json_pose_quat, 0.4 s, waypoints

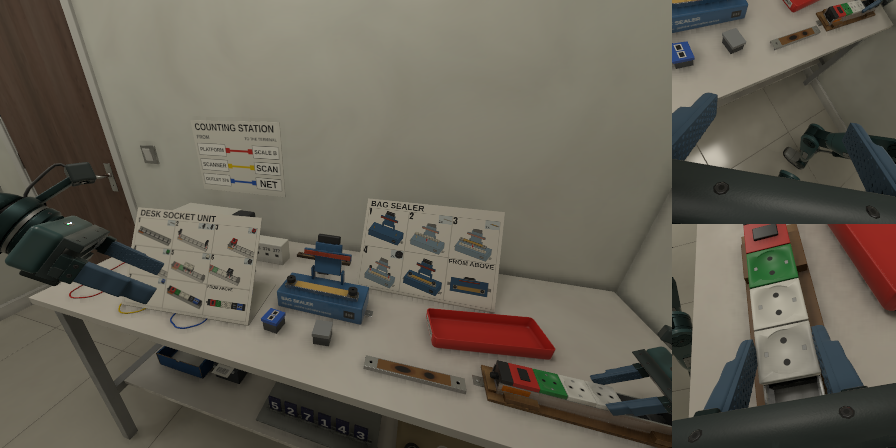R 407 -557 58, 31 69 -66, 92 -39 2, 48. L 454 226 342, 15 -74 -66, -89 -40 24, 110. Base. Camera 120 -7 564, 91 -8 -41, -9 -100 0
{"right": {"position": [0.407, -0.557, 0.058], "rotation": [0.222, -0.757, -0.505, -0.350], "gripper": 0.048}, "left": {"position": [0.454, 0.226, 0.342], "rotation": [0.309, 0.790, -0.453, 0.274], "gripper": 0.110}, "base": [0.000, 0.000, 0.000]}

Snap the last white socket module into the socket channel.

{"right": {"position": [0.406, -0.556, 0.062], "rotation": [0.222, -0.759, -0.508, -0.341], "gripper": 0.042}, "left": {"position": [0.455, 0.225, 0.342], "rotation": [0.309, 0.790, -0.453, 0.273]}}
